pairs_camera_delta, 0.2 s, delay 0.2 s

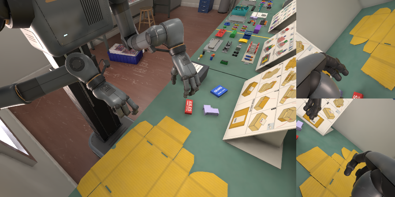R -86 53 525, 19 73 66, 79 28 -54, 34, tips 17 12 111, 27 81 113, 6 44 75, -13 40 67. L 136 -46 581, 6 68 73, -50 -61 62, 73, tips 17 -2 123, 28 -91 125, 6 -91 125, -17 -91 121. Base. Camera 1347, -6 -68 -73

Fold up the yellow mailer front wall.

R: position x=+0 y=+2 z=-1 rotation rx=+0.1 ry=+0.0 rz=+0.0 grip=-1 thumb thumb_x=+0 thumb_y=+0 thumb_z=+0 index index_x=+0 index_y=+1 index_z=+0 middle middle_x=+0 middle_y=-1 middle_z=+0 ring ring_x=+0 ring_y=+1 ring_z=+0 | L: position x=+0 y=+3 z=-1 rotation rx=+0.2 ry=+0.0 rz=+0.0 grip=+1 thumb thumb_x=+0 thumb_y=+0 thumb_z=+0 index index_x=+0 index_y=+0 index_z=+0 middle middle_x=+0 middle_y=+0 middle_z=+0 ring ring_x=+0 ring_y=+0 ring_z=+0 | base forward=+0 left=+0 turn_left=-6.8
